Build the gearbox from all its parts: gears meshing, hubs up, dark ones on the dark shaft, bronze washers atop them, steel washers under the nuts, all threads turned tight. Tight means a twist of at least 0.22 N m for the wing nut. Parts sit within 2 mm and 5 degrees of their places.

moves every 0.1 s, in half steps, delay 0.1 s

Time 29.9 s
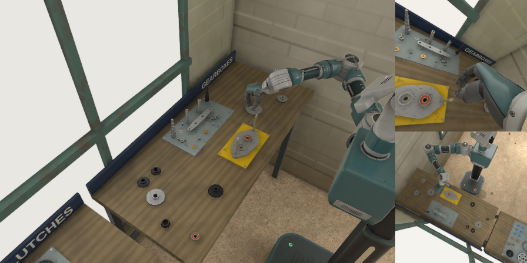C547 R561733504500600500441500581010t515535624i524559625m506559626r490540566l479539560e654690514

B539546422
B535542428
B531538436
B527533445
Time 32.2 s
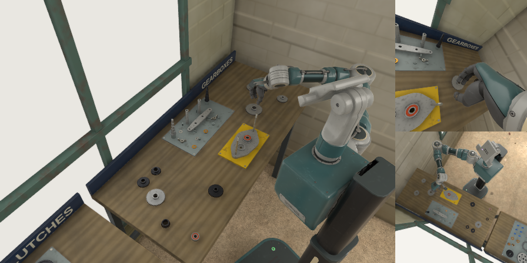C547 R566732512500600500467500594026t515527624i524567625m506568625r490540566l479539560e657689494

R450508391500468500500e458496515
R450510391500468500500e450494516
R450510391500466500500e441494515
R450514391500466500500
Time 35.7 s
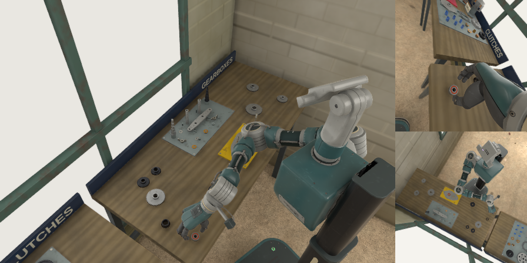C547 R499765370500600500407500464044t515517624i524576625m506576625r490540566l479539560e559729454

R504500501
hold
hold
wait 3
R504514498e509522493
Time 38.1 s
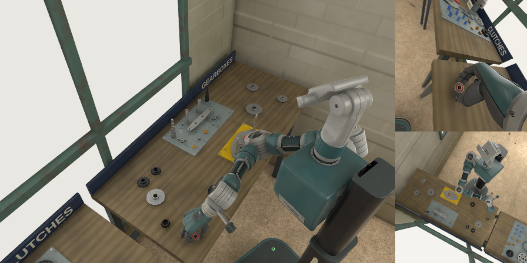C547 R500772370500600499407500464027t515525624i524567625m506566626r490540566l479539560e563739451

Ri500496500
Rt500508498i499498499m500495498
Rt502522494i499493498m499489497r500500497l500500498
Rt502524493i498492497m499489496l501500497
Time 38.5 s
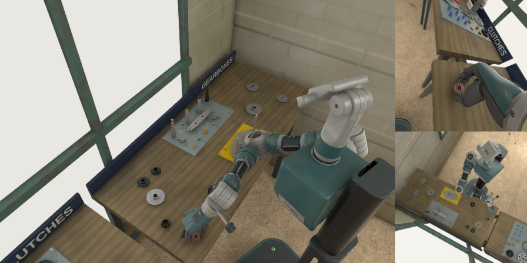C547 R500772370500600499407500464025t515525624i524565625m506565625r490540566l479539560e563739451

Rt502524493i499490497m499488496r500500497
Rt502525492i498488496m500487495r500500497l501501497
Rr500500497
Rt502526491m500487494r500500497l500500498
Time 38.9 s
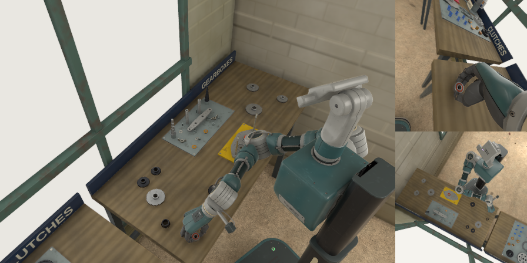C547 R500772370500600499407500464022t515527624i524565625m506564625r490540562l479540556e563739451

Ri498488496r500500497l500500498
Rt502527490i498487496m500486494l500500498
R502496500t502528490r500501497l500501498
R500484500t502529489l500501498
R502468504i498486495m499485493
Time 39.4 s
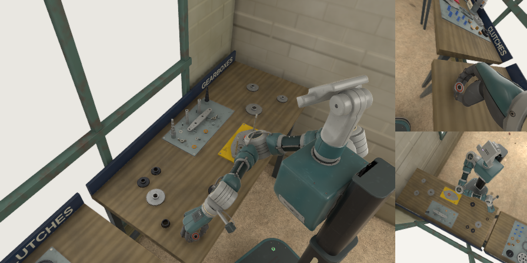C547 R500771370500600499407500464022t515527624i524565625m506564625r491541558l479540553e563739451

R509448523500504500500t502530488r499501499l500501499
R520436548500506500500i498485495m499484493l500501499
R527434575500510500500t503533486i497483494m500483492r499501499e517456568
R533438591500510500500r500502499e524424594
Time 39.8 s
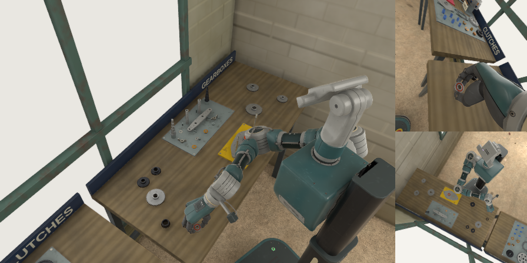C547 R502761376500600499406500467021t515528624i524565625m505564625r490542557l478542551e563736455

R537444600502510500500e532396609
R539446600502508500500e545402599
R539450600500510500500e561432585
R537450600500510498500e574458575
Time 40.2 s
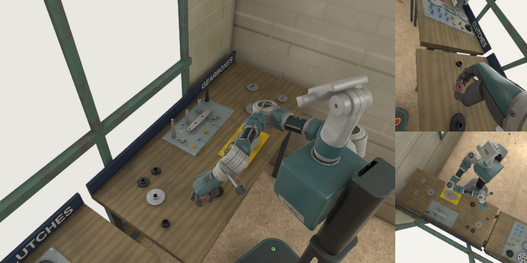C547 R510750396500600500404500473021t515528624i524565625m505564625r490543556l478542551e569719474

R539454602500510498500e581470567
R537454602500510500500e586478560
R539456602500510500500e591492551
R539456602502510500500
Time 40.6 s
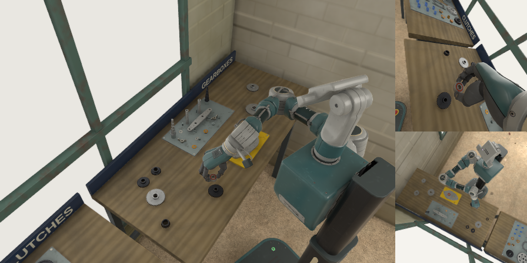C547 R517741417500600499402499480021t515528624i524565625m505564625r490543556l478542551e585712488

R539460602502508498500
R539462604502508498500
R541464604500510500500
R541466604500510500500
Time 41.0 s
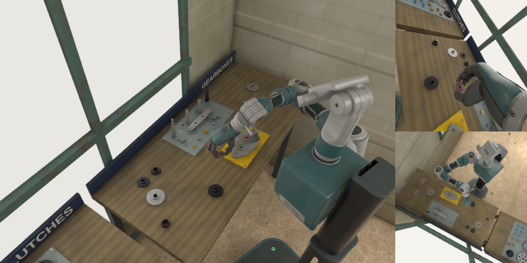C547 R525733438500600500401500486021t515528624i524565625m505564625r490543556l478542551e604709496

R543472603500510500500
R543478603500510500500
R549494603502510500500
R551512599502510498500
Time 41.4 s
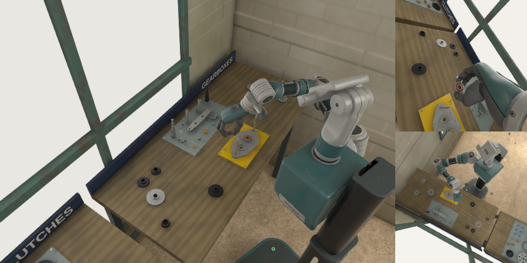C547 R534728460500600499400499494021t515528624i524565625m505564625r490543556l478542551e625706499

R552542580500510498500
R550572558500510500500t502532487m500482492
R542596531502510500500
R535606510502510500500
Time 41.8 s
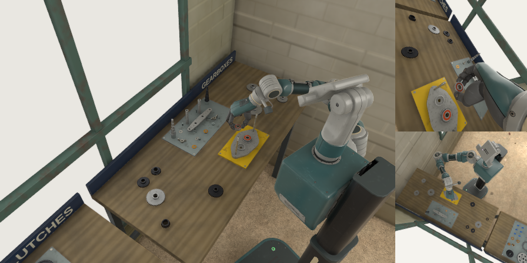C547 R545738475500600499400500500021t515528624i524565625m505564625r490543556l478542551e644710497

R528604495500508500500e550528478
R523592491500506500500e536526479
R515566490500506500500e524520485
R507542493
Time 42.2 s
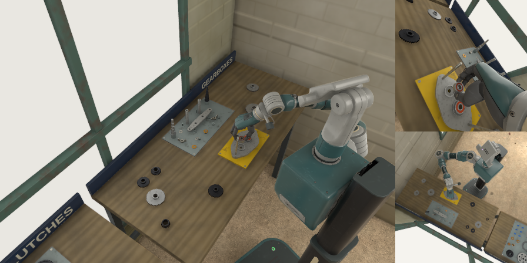C547 R550758475500600499400500506021t515528624i524565625m505564625r490543556l478542551e654716492

R501520496
hold
R500498498502500500500
hold
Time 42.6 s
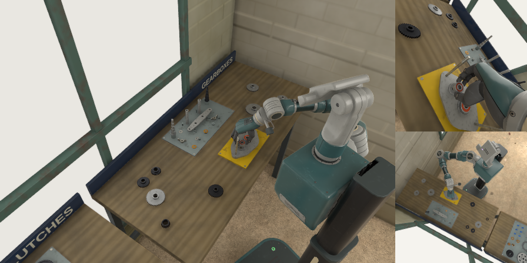C547 R551762474500600499400500507021t515528624i524565625m505564625r490543556l478542551e655718491

R500498496
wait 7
R498498496
R496498497
hold
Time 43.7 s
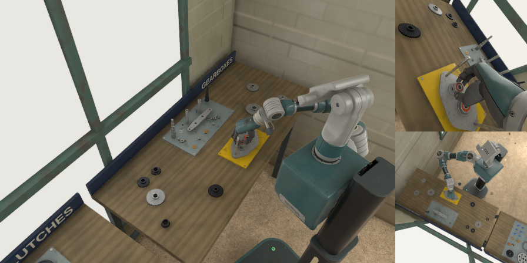C547 R551762474500600500400500507021t515528624i524565625m505564625r490543556l478542551e655718491

hold
Rt502532487m501482491
hold
R500504498
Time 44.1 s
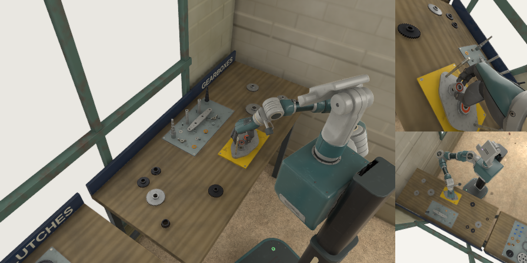C547 R550762474500600500400500507021t515528624i524565625m505564625r490543556l478542551e655718491

R500514498
R500520496
R500518496
R500514496
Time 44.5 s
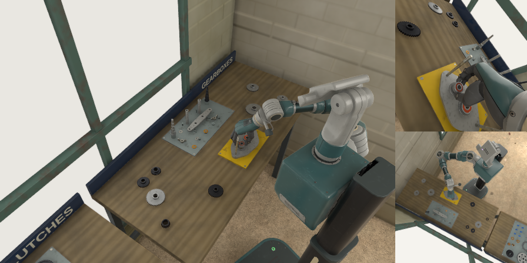C547 R550764474500600500400500507022t514528624i524564625m508564625r490543556l478542551e655719491

R500510498
R500508498
hold
hold
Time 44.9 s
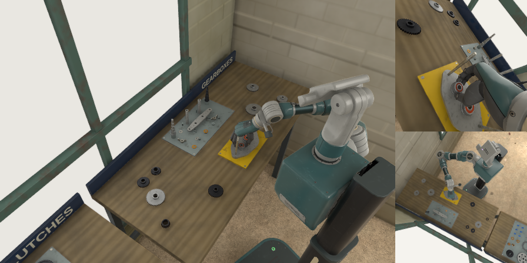C547 R550766474500600500400500507022t514528624i524564625m508564625r490543556l478542551e655720490

hold
Rt504533487
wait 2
R500502500
R500502502t505533487
R500504502
R500506500
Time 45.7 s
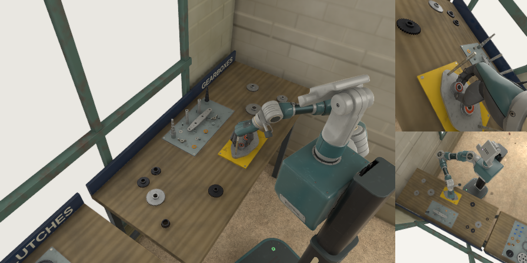C547 R550766474500600500400500507022t514527624i524564625m508564625r490543556l478542551e655720490

hold
R502506498
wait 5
Rt502518495i498492498m499490496
Rt500499500i500499500m500499500
Ri500501500m500501500
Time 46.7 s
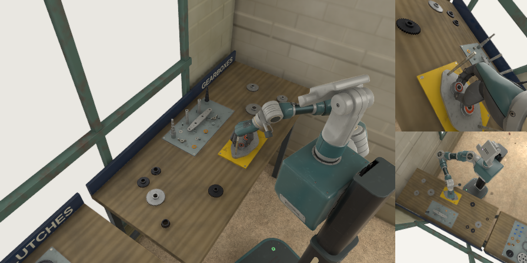C547 R550766475499600500400499507022t515527624i524564625m508564625r490543556l478542551e655720490

Rt500499500i500502500m500502500
R501506496t500499500i500502500m500503501
Rt500498500i500502500m500504501
Rt500497500i500505500m500507501r500498504l500499503
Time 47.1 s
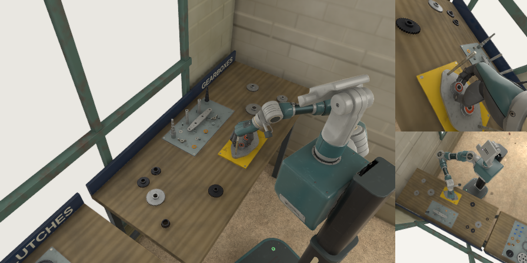C547 R550766475499600500400499507027t515524624i524567625m507564624r490543556l478542551e655720490

Rt500498500m500509501r500499503
Rt500499500i499502500m499509502r500498507l501498506
Rm499509502r500500504
R502498498t500501500m499507503r500500504l500500503
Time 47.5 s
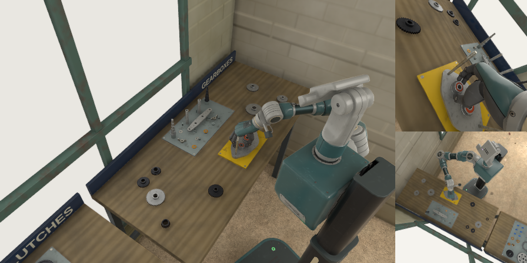C547 R550766475500600500400500507033t515522624i524571625m507569624r490542560l478540554e655720490

R501484496m500499500r500500502l500500502
R501476496t500502500m500499500r500499503l500499502
R501476496t500501500m500496499l501499502
R502484498
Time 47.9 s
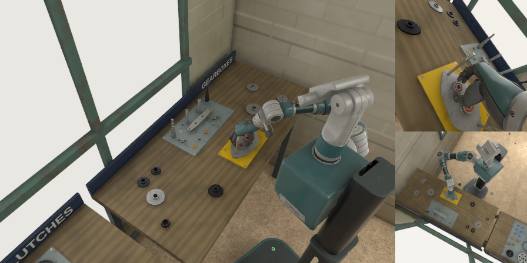C547 R551765474500600500400500507034t515523624i523571625m506574626r490541564l478539558e655720490

R500490498t500499500
hold
hold
hold
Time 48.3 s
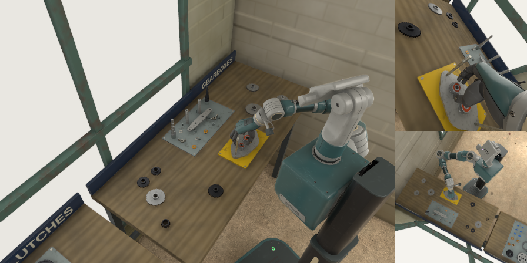C547 R551762474500600500400500507033t515523624i523571625m506571625r490540566l479539559e655719491

Rt500505500i500496500m500495500
hold
Ri500496500m500495500
Rt500504500i500496500m500495500
Rt500504500i500496500m500495500
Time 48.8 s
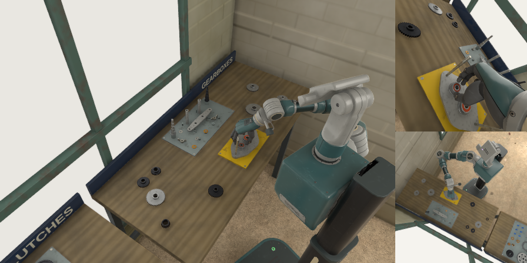C547 R551762474500600500400500507025t515527624i523567625m506566625r490540566l479539559e655719491

Rt500504500i500496500m500495500
Rt500504500i500496500m500495500
Rt500504500i500496500m500495500
Rt500504500i500496500m500496500
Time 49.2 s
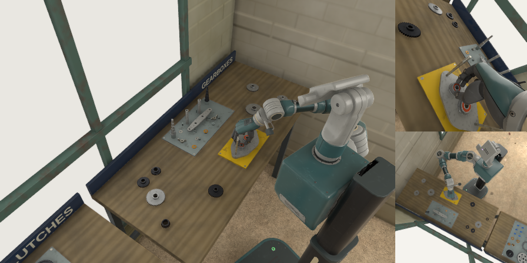C547 R551762474500600500400500507016t515531624i523563625m506561625r490540566l479539559e655719491

Rt500504500i500495500
Rt500504499i500498499m500498499
Rt501514495i499493498m500493497r500500498l500501498
Rt500502500i500499500m500499500r500500501l500501500
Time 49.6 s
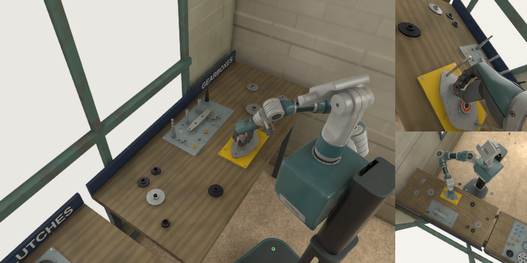C547 R551762474500600500400500507005t515536624i524557625m506556625r490540566l479539559e655719491

Rt501509497i499495499m500496498r500500499l500500499
Rt501515494i499492497m499494497r500500497l500500498
Rt499496502i501502501m500503502r500500501l500500501
R500504498m500504502r500500502
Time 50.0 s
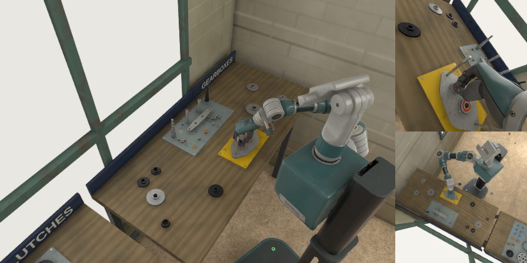C547 R551762474500600500400500507000t516544622i523553624m506552623r490540564l479539558e655719491

R500510498r500500502l500500502
R500516496
R500520496t500497500
R501522496
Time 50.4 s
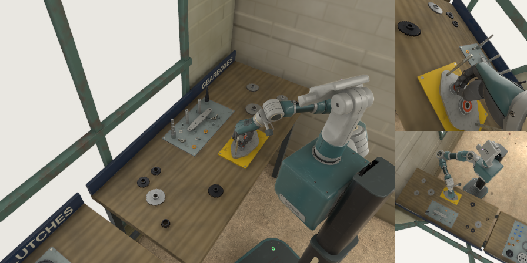C547 R551764474500600500400500507001t515539624i524556625m506556625r490540566l478539559e655719490

R502526498
R502528498i500501500
Rt501498501
hold
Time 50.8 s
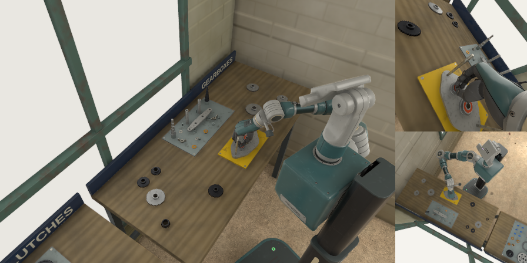C547 R550764474499600500400499507002t514538624i524555625m506556625r490540566l478539559e655720490

Rt501501500i500499500m500499500
Rt502506498i499497499m500497498r500500498l501500498
R502526498t502511496i499494498m500494497r500500497
R502516498l501500497
R504504500t502509497r500500497
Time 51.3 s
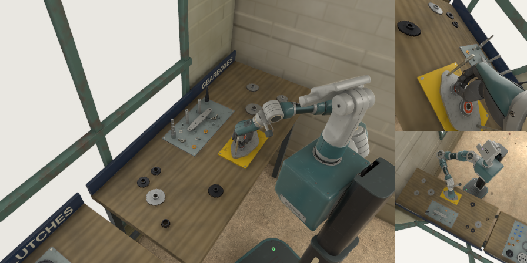C547 R550765474499600500400499507000t515543622i523552623m506552623r490540564l479539558e655720490

R508494499t502509497i499497499m500497499r500500497l500500498
R506486497t501508497r500500497l500500498
R501486496t500493503i500503502m500504502r500500502l500500502
hold
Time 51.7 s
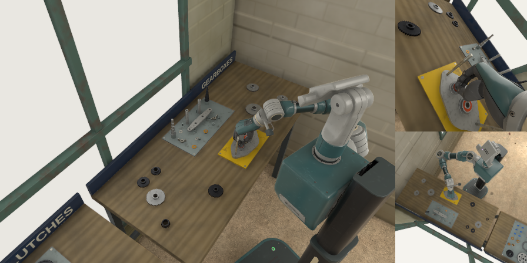C547 R551763474500600500400500507000t515545622i523553624m506552623r490540560l479540555e656719490

Rt500494502r500499503
Ri500501500r500500502l500500502
Rr500500502
hold
Rl500500501
hold
R500490498
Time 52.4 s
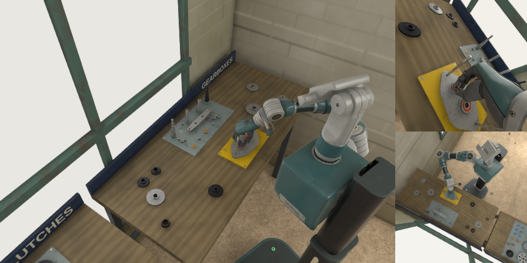C547 R551763474500600500400500507003t515538624i523556626m506556625r491540565l479539559e655719491

R500472498
R500444496
R500414496
R498396496
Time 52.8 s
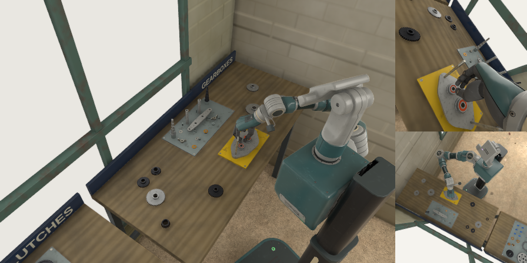C547 R551755474500600500400500507003t515538624i523556626m506556625r491540565l479539560e655717491

R498398498
R500418498
R500442498
R500468496
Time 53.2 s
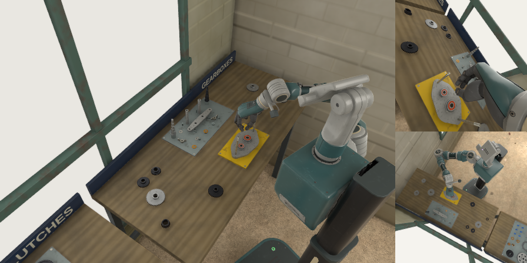C547 R551737474500600500400500507003t515538624i523556626m506556625r491540565l479539560e652710494

hold
hold
R500500498
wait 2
Rt500495502i501507502m500497498
Rt499480503i499524503m499488485
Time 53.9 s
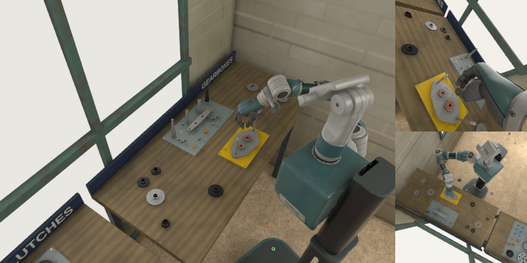C547 R551734474500600500400500507003t515538624i523556626m506556625r491540565l479539560e651709495

Rt499463502i495539501m499484466
Rt500458498i495540497m499491458
Rt501469496i493527495m500500469
Rt501484496i495512496m501504483
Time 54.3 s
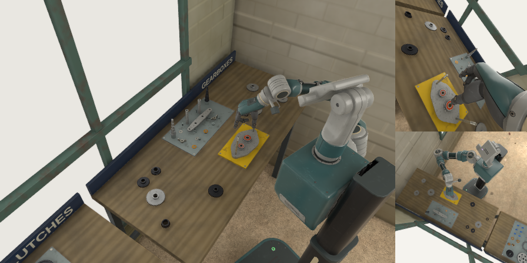C547 R551734474500600500400500507048t514504627i520594628m505540592r491540565l479539560e651709495

Rm501502493
hold
hold
hold
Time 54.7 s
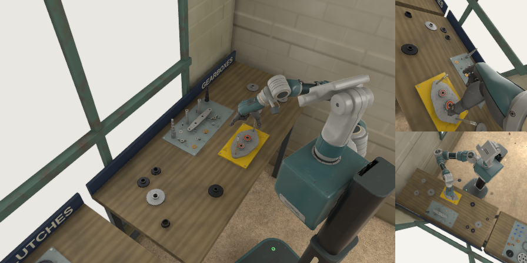C547 R551734474500600500400500507072t515488623i515606624m506544574r491540565l479539560e651709495

hold
R493490511500504500500t500508502i500491502
R483482528498510502500t500514502i500485502
R467482561496518502500t500515499i500484497
R456490586495522505500t500511496i500488493e479494507
R448496603495526505500t500509490i500489485
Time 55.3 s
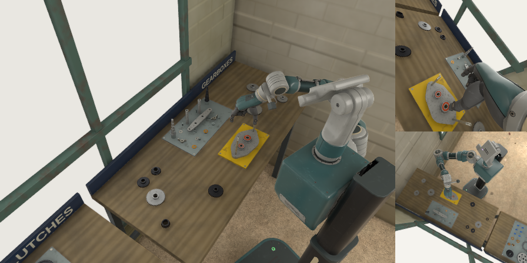C547 R548732480499600499401499513052t516501625i515591625m506544574r491540565l479539560e649708496

R447500605497528504500t500511484i501489486
R447504605497528504500t500510486i501490490
R447506605497528506500t500512491i501490496
R447508605497528506500t501511497i501494499
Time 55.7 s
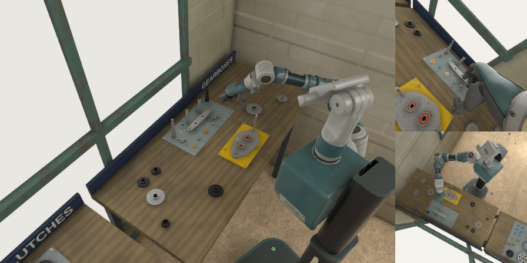C547 R537732502496600495405498531030t516515609i516576609m506544574r491540565l479539560e641708497

R447510605497528504500t501505499i501495500
R447512605497528504500i500498500
R447516605497528506500
R449518605497528506500t500501500e432496500
